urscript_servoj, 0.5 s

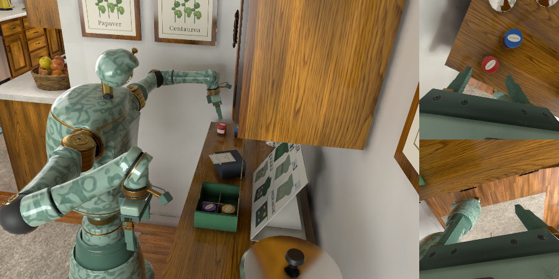R joints 87 91 -54 119 158 -143 87, 358 -442 200, -1 0 -100, 0 -100 0, 110. L joints 118 93 -103 97 115 -98 50, 444 580 116, 24 7 -97, 27 -96 0, 75. Torso joints 312. Base. Camera 632 -1121 859, -12 88 -47, 99 16 4
servoj([1.5113, 1.5872, -0.9467, 2.0842, 2.7645, -2.4938, 1.5160]) # right
rq_move(0) # right
servoj([2.0530, 1.6222, -1.7951, 1.6859, 2.0025, -1.7161, 0.8681]) # left
rq_move(81) # left
set_torso([0.312])
set_base([0.000, 0.000, 0.0000])

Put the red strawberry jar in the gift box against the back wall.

servoj([1.5113, 1.5878, -0.9469, 2.0845, 2.7641, -2.4929, 1.5152]) # right
servoj([1.9272, 1.5662, -1.8595, 1.6263, 1.8975, -1.4702, 0.7897]) # left
rq_move(93) # left
set_base([0.000, 0.000, 0.0003])
